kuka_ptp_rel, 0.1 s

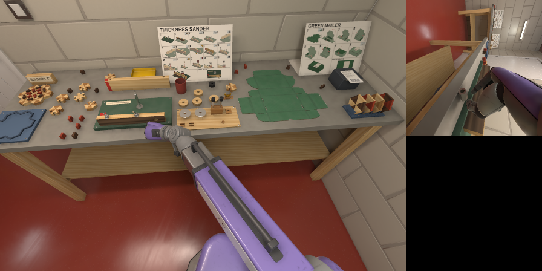R joints -50 81 72 46 -29 -114, 472 593 34, 66 39 -64, -46 89 6, 1, tips 15 34 122, 16 64 123, 6 36 86, -9 31 79, -18 32 70. Torso joints 597. Base. Camera 26 198 729, 57 20 -80, 33 -94 0

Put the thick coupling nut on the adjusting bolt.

GRIP(5.5)
SET_thumb({thumb_x -0.2, thumb_y -6.1, thumb_z 0.7})
SET_index({index_x -1.0, index_y 5.1, index_z 0.0})
